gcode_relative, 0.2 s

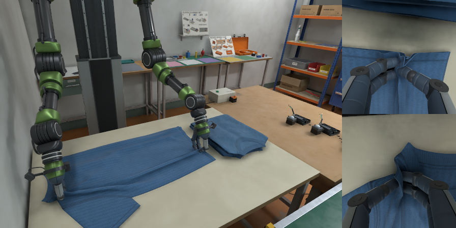R 574 -267 16, -1 -3 -100, -99 -11 1, 1, tips 0 -8 141, 12 10 144, -12 9 144. L 534 336 16, -2 0 -100, 100 6 -2, 0, tips 0 6 140, 12 -9 144, -12 -8 143. Base. Camera 1237 -155 623, -81 39 -44, 42 91 2

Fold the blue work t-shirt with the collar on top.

T1 G91 G1 X0.0 Y0.0 Z0.0 A0.0 B0.0 C0.0 S0.0
T1 M100 (thumb) 0.0 1.1 0.2
T2 M100 (thumb) 0.0 1.5 0.8
T2 M100 (index) 0.0 -1.0 1.0
T2 M100 (middle) 0.0 -0.8 1.0
